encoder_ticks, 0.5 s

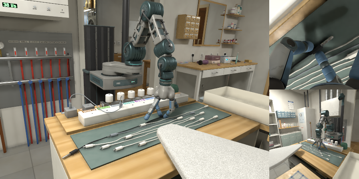R joints -26 29 29 126 0 25 -12, 523 60 804, 0 0 -100, 98 17 0, 12, tips 0 -15 157, 124 0 138, 0 16 158, -124 0 138. Torso joints 587. Base. Camera 1155 -541 1180, -80 53 -28, 54 84 4
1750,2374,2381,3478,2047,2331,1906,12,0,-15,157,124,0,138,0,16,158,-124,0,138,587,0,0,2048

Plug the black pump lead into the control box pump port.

1750,2373,2384,3477,2047,2332,1906,0,0,-11,155,112,0,147,0,7,154,-112,0,148,587,0,0,2048
